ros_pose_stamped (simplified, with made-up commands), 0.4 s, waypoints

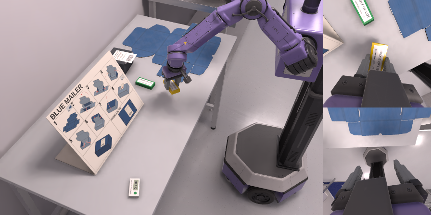R 350 -81 258, 0 0 -100, 0 -100 0, 94. L 567 268 89, 13 -17 -98, -77 -64 1, 41. Base. Camera 326 1332 1060, 18 -67 -72, -97 -26 0
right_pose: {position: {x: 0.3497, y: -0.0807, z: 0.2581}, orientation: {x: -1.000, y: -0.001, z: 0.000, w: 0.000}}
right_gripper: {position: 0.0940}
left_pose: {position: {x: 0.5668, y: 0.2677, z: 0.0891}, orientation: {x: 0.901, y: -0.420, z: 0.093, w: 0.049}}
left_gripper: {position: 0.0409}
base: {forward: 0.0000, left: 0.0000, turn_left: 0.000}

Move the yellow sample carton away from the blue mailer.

right_pose: {position: {x: 0.3496, y: -0.0801, z: 0.2583}, orientation: {x: -1.000, y: 0.000, z: 0.000, w: 0.000}}
left_pose: {position: {x: 0.5917, y: 0.3097, z: 0.0278}, orientation: {x: 0.903, y: -0.417, z: 0.096, w: 0.044}}
left_gripper: {position: 0.0360}
base: {forward: 0.0000, left: 0.0000, turn_left: 0.001}
